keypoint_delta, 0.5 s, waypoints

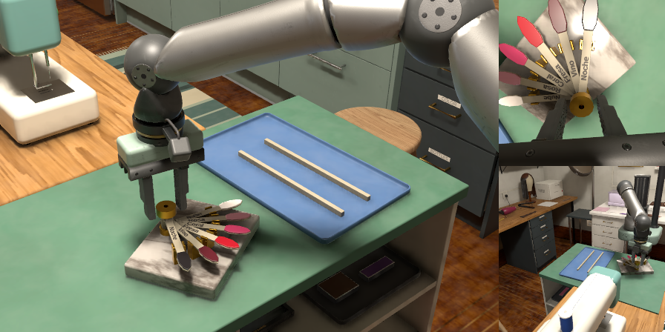R -119 578 795, 0 100 0, -87 0 -49, 38. Camera 1451, 0 54 84, 100 -1 0

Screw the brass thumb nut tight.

R500500500467500482534499519
